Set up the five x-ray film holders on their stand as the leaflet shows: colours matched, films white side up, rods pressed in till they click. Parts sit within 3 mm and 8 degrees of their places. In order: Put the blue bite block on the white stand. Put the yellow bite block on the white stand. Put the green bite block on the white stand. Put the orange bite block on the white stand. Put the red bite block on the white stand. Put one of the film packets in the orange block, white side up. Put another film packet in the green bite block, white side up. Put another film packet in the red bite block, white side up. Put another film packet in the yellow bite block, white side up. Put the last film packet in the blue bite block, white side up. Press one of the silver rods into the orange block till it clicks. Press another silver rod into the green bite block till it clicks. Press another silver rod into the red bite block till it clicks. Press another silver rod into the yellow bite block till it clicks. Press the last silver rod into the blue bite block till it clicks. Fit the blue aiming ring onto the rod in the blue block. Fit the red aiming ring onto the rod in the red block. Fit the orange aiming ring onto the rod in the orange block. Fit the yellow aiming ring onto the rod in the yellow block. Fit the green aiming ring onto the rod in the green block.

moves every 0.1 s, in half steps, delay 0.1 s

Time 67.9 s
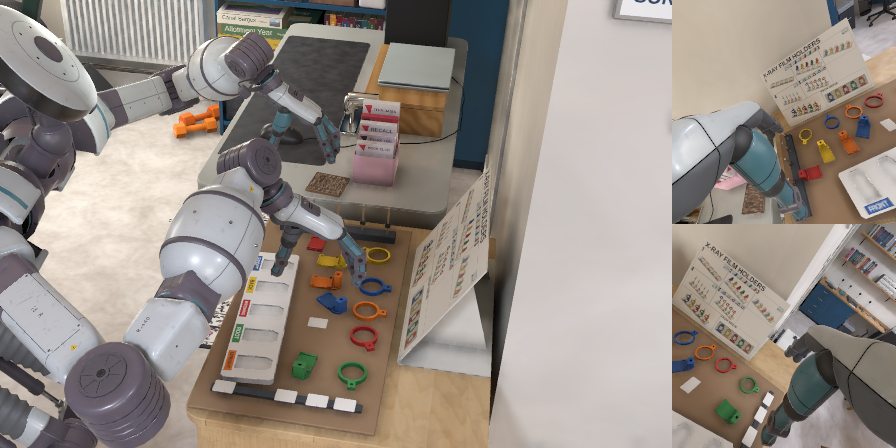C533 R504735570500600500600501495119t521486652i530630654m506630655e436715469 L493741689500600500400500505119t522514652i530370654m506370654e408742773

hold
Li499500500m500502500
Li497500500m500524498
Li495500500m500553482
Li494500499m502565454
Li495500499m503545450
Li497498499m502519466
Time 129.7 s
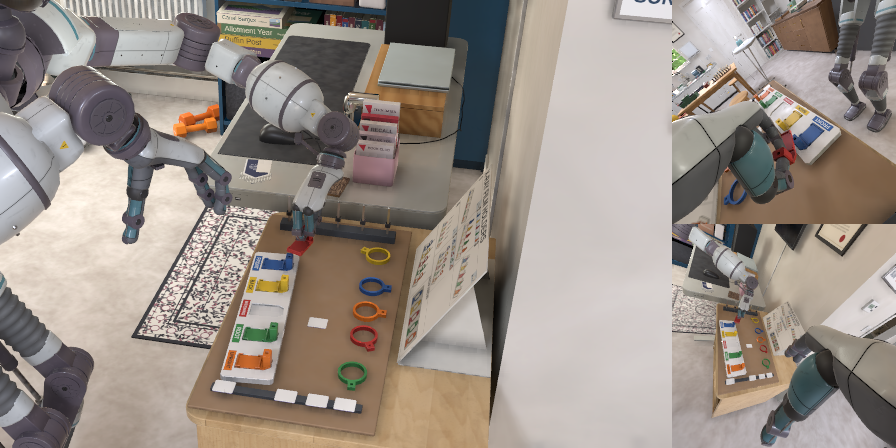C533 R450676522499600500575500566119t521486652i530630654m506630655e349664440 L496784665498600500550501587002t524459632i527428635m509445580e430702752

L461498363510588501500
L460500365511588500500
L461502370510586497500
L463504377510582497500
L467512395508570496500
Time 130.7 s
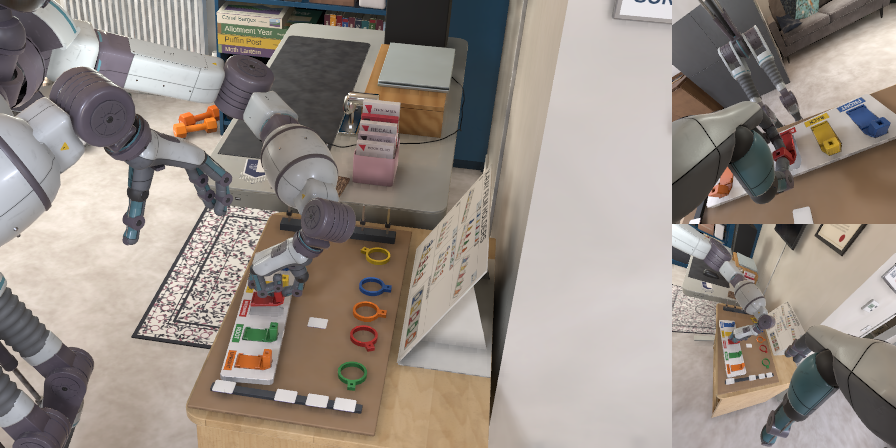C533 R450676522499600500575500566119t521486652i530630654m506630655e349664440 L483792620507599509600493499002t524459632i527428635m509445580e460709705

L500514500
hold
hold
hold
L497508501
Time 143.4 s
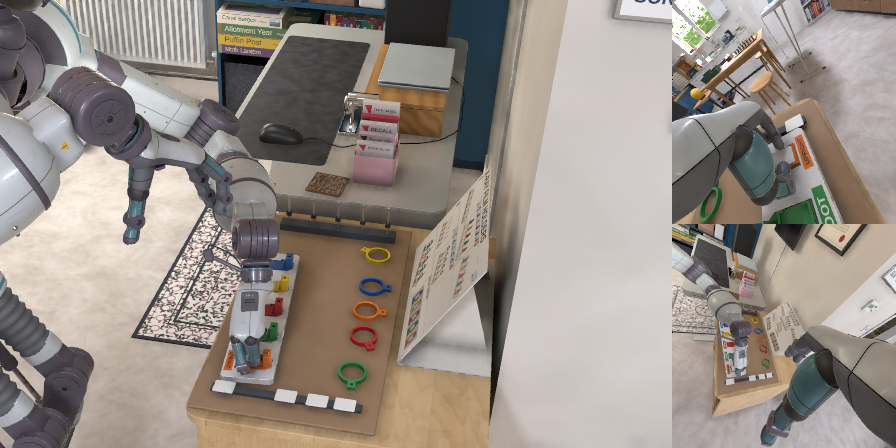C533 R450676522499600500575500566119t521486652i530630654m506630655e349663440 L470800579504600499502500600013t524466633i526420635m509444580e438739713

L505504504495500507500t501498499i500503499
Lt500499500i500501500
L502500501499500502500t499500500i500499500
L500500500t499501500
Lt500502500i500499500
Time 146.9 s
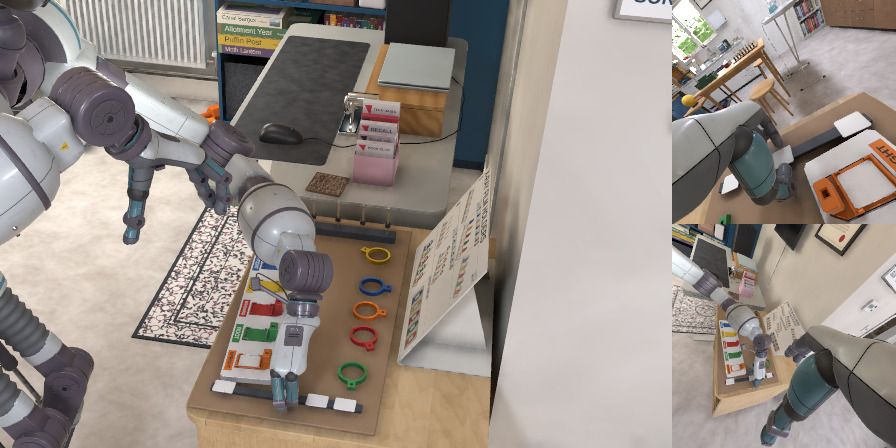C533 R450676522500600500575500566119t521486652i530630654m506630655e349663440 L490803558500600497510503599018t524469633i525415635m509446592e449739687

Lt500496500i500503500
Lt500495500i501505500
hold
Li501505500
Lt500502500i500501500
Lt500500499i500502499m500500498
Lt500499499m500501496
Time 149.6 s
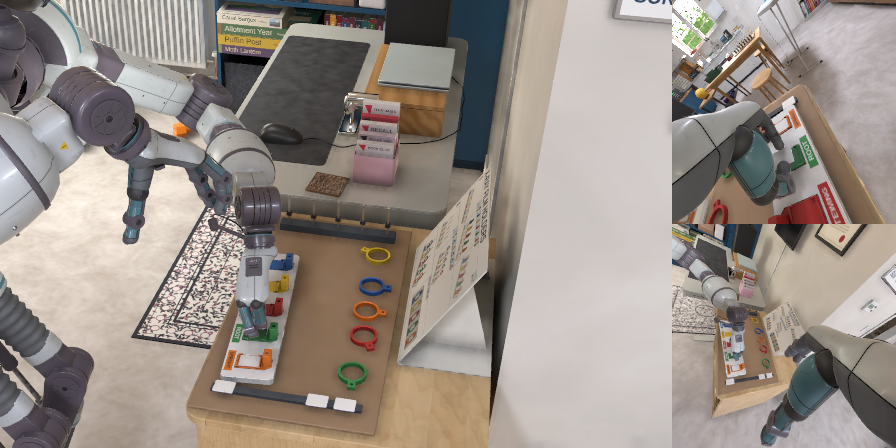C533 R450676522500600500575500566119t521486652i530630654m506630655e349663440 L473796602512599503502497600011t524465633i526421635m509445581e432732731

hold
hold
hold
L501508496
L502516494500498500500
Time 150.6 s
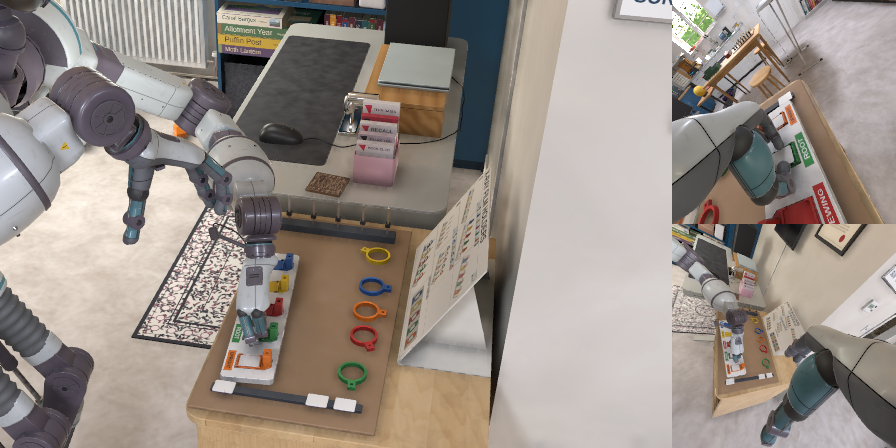C533 R450676522499600500575500566119t521486652i530630654m506630655e349663440 L473800601511599504501496600011t524465633i526421635m509445581e431734730

L499502497494500511500
L502504501493500513500
L502504501492500512500e501496503
L503504503494500511500
L503504503495500507500t501498499i500502499
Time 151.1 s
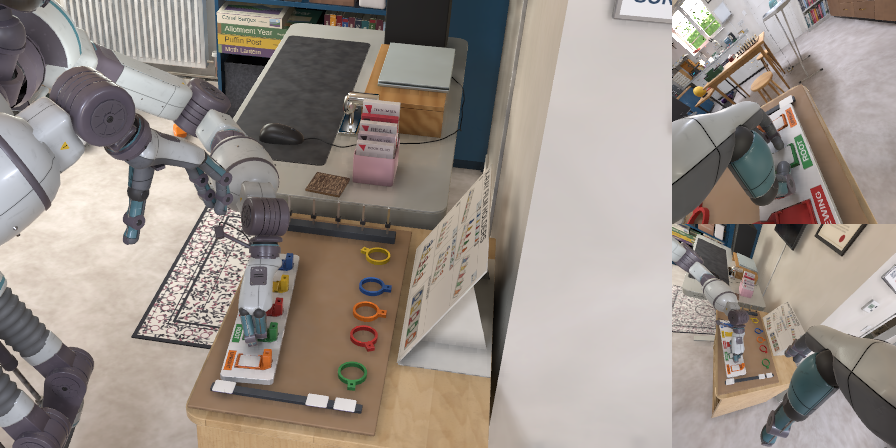C533 R450676522499600500575500566119t521486652i530630654m506630655e349663440 L472801600502600498502502600011t524465633i526421635m509445581e431733731

L504502501t500499500i500501500
L502502501499500502500t500501500i500499500
hold
Lt500502500i500499500
Li500498500
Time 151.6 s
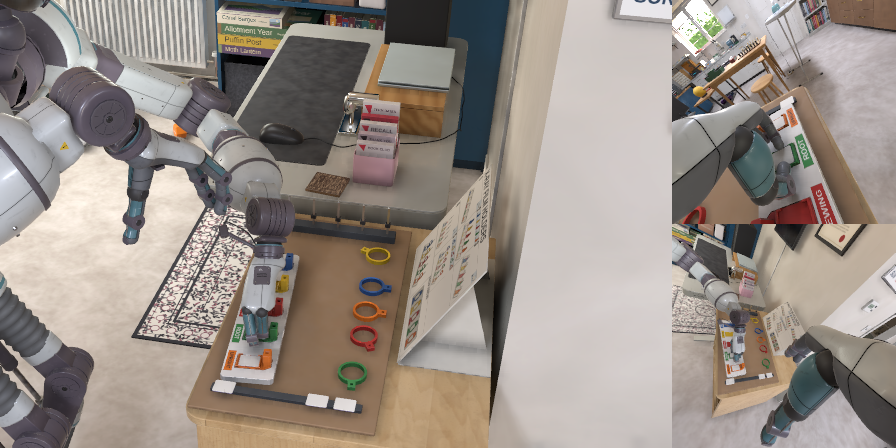C533 R450676522499600500575500566119t521486652i530630654m506630655e349663440 L473801600500600497502503600013t524466633i526421635m509445581e431733731

Lt500502500i500497500
Lt500502500
Li499498501
Lt500502500
Lt500501501i500501500
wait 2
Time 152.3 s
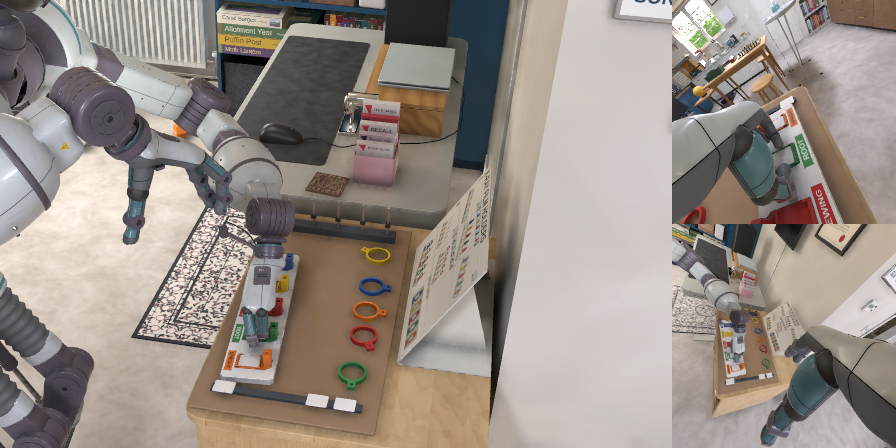C533 R450676522500600500575500566119t521486652i530630654m506630655e349663440 L473801600500600497502503600017t524469633i526418635m509445581e431733731

L500478500
L505454493t500502500i500498500
L526442469500502500500t500501500i499496500m500500503
L544448441500504500500t500499500m500500507
L565466417500504500500t500499500m500500508e563492416
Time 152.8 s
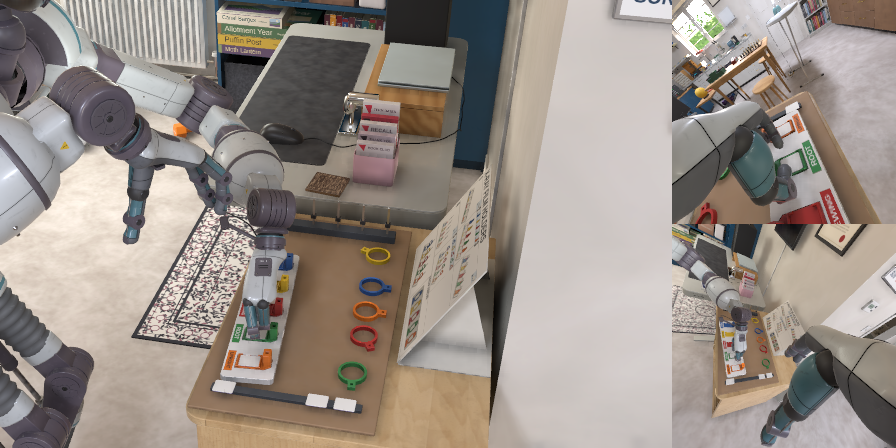C533 R450676522500600500575500566119t521486652i530630654m506630655e349663440 L476792597500600497503503600019t524470633i525416635m509445583e437731726

L576488406500504500500m500500507e566496398
L579498401500506500500m500500505
L579500401500506500500
L579498403501504498500
L575500408501504498500
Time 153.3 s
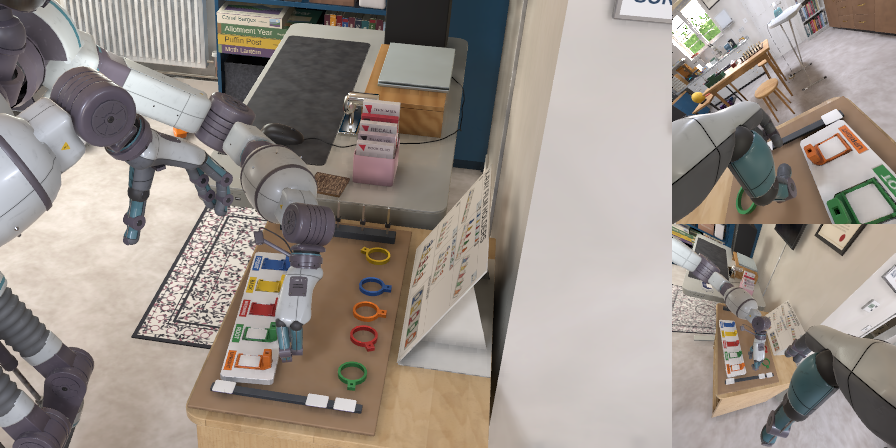C533 R450676522499600500575500566119t521486652i530630654m506630655e349663440 L495789572499600497507503600018t524469633i525414635m509446592e452731697

L565502419
L554504432499502497500
L537514456499502497500
L521518476
L509516493
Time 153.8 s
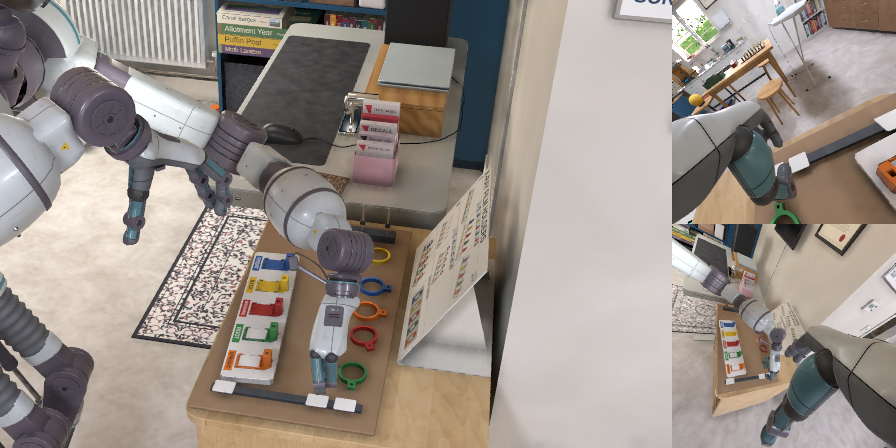C533 R450676521499600500575500566119t521486652i530630654m506630655e349663440 L509791555499600497510503599018t524469633i525414635m509446592e457729677

hold
hold
hold
L491514501501500498500
L480530502
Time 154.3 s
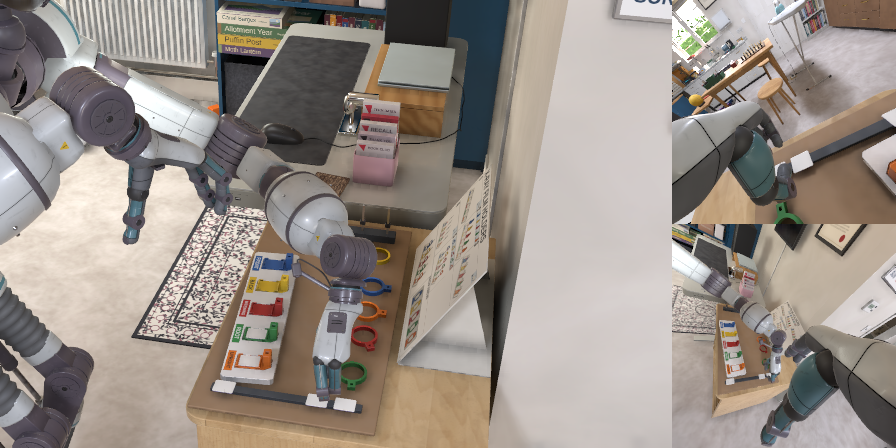C533 R450676522499600500575500566119t521486652i530630654m506630655e349663440 L509792555500600497510503599018t524469633i525414635m509446592e457730677

L476542502
L480544503501500498500
L489536502
L496526501
L500514500
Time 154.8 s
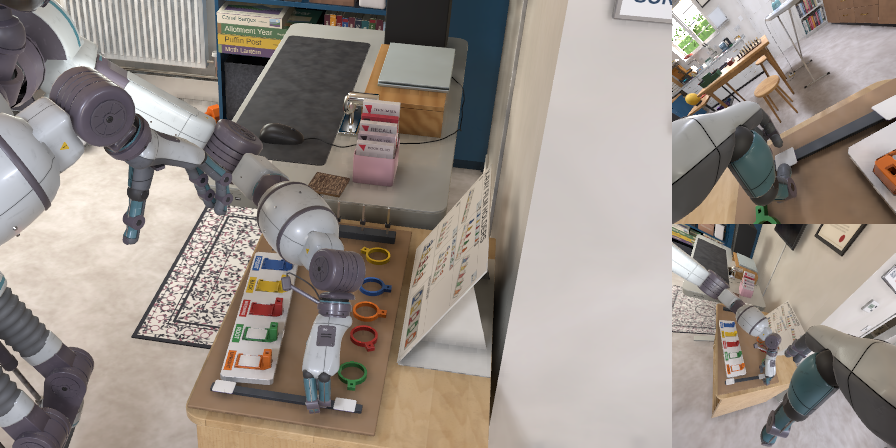C533 R450676522499600500575500566119t521486652i530630654m506630655e349663440 L505802555501600498510502599018t524469633i525414635m509446592e454735678

hold
hold
L500500500t500498500i500502500
Lt501495500i501505500
Lt500495500
Lt500497500i501505500
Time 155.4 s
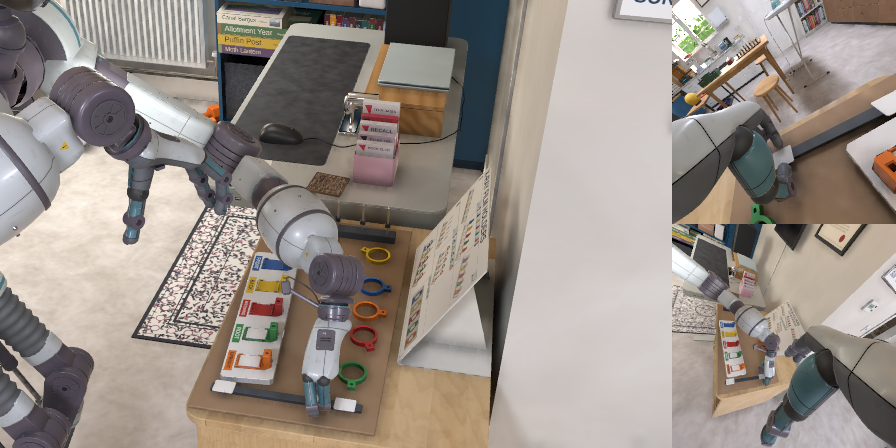C533 R450676522499600500575500566119t521486652i530630654m506630655e349663440 L505803555501600498510502599014t524466633i526418635m509446592e453735677

Li500505500
Lt500503499i500501499
Lt500500498i500502498m500500498
Lt500498499m500501496
Li500503499
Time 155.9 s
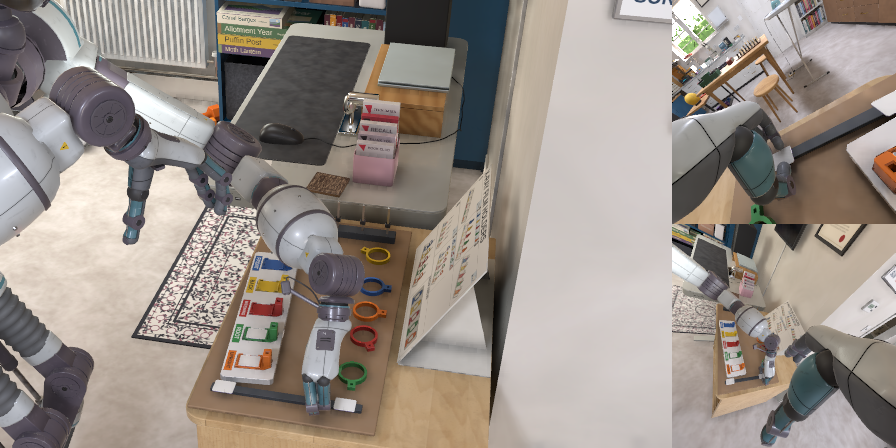C533 R450676522499600500575500566119t521486652i530630654m506630655e349663440 L505803555501600498510502599013t524466632i526421635m509446591e453735677

Lm500500496
Lt500498499m500500496
Lm500500496
Lm500500496
L500496500m500500497
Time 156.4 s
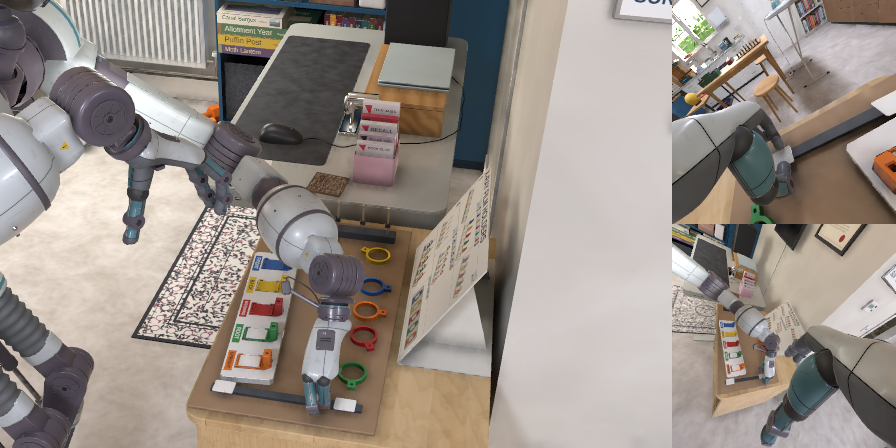C533 R450676522499600500575500566119t521486652i530630654m506630655e349663440 L505803555501600498510502599011t524465633i526420635m509446585e453735677

L500478500i501504499m500499497
L499454504
L489436526501500498500
L475436553501500496500e506470574
L462458584501498496500
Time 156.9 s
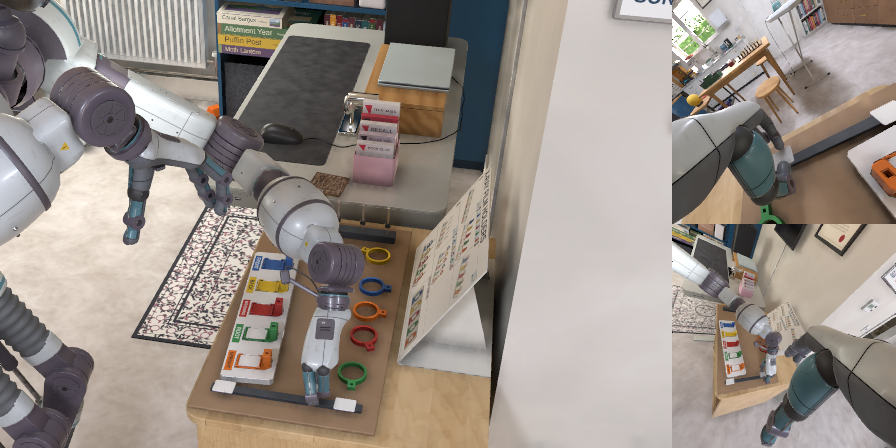C533 R450676521499600501575500566119t521486652i530630654m506630655e349663440 L504794558502600498510502599012t524465633i526421635m509445581e455730686

L453484604503498497500t500497499i500505498
L447502615503498497500
L447502615503498497500
L447504615504498495500
L446504612506498496500e449482609
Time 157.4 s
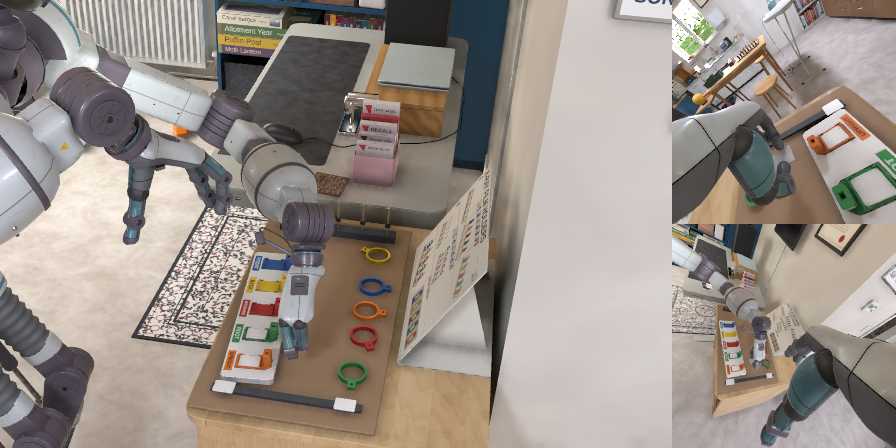C533 R450676522500600501575500566119t521486652i530630654m506630655e348663440 L492790585507600500508499600012t524465633i526421635m509445581e445729716

L446504612505498498500e446478606
L448502611503500497500e441476602
L453506602503500497500e440478591
L460506590503498497500e446478576
L467516569e455484556
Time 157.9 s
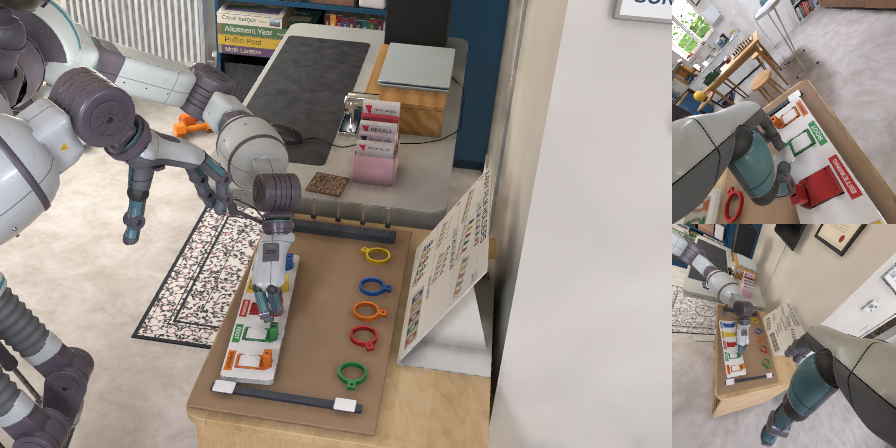C533 R450676522500600501575500566119t521486652i530630654m506630655e348663440 L479790613512599503506496600012t524465633i526421635m509445581e430723741

L476526549502500501500
L489528526502500501500
L496526511
L500518500
L501508498
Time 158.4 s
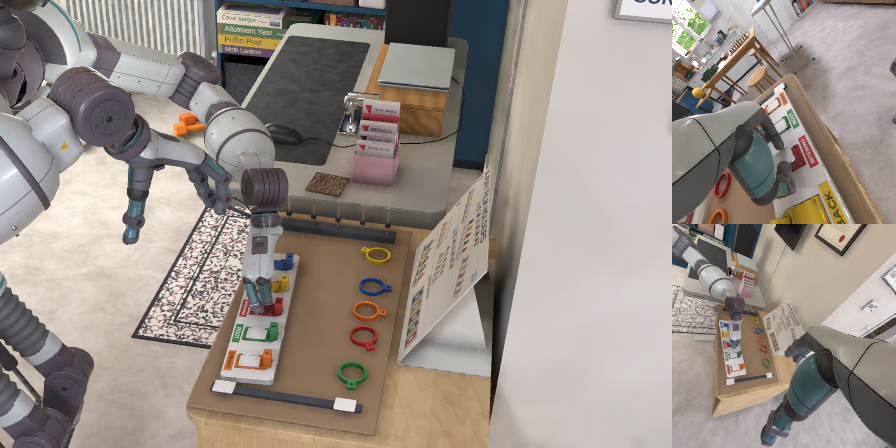C533 R450676522499600500575500566119t521486652i530630654m506630655e349663440 L475796622512599505506495600012t524465633i526421635m509445581e425723745

hold
hold
L500510500
L503520499
L503518499
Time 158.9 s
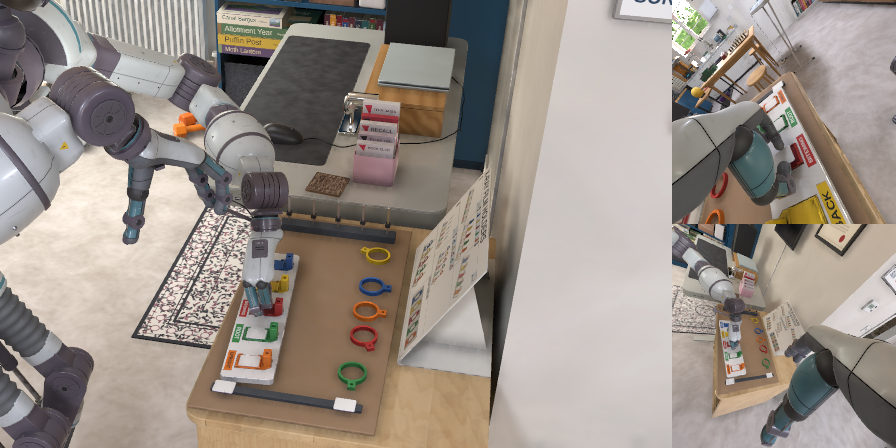C533 R450676522500600500575500566119t521486652i530630654m506630655e349663440 L475799621512599505506495600012t524465633i526421635m509445581e425724745

L502508501
L496504499
L493502495
L495502496496500505500
L497502497494500511500
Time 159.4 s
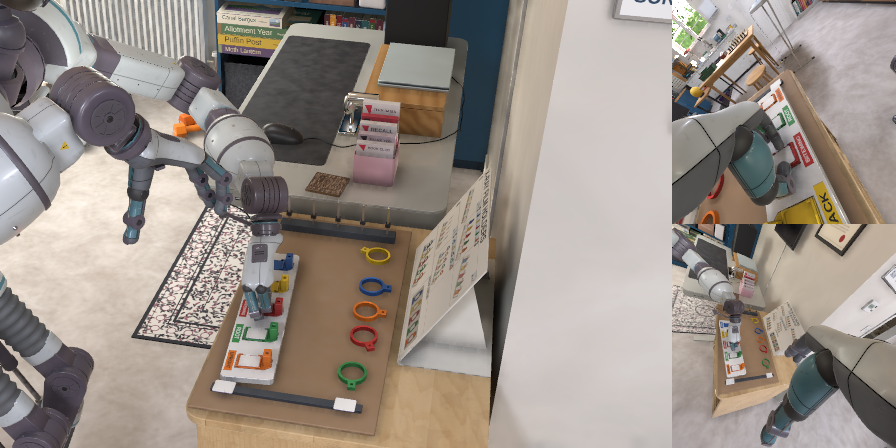C533 R450676522500600500575500566119t521486652i530630654m506630655e349663440 L474800621511599504506495600012t524466634i526422635m509445581e424725744

L499504497493500513500
L501504498492500512500
L502504501492498510500
L505502504495498509500t500498500i500501500
Lt501500500i500499500m500500502
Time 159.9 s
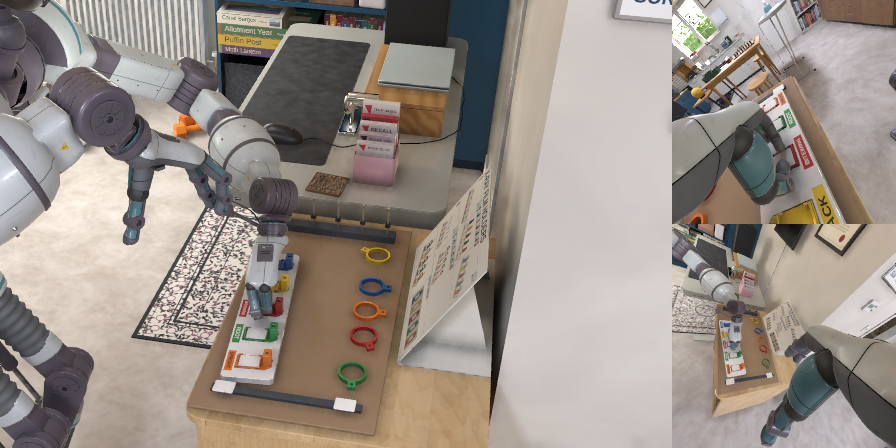C533 R450676522500600500575500566119t521486652i530630654m506630655e349663440 L474801621502600498505502600006t524462632i527425634m509445581e424726744

Lt500503501i499495501m500500507
Lt500505501i499492501m500502510
Lm500500509
Lt500504502
Lt500504502
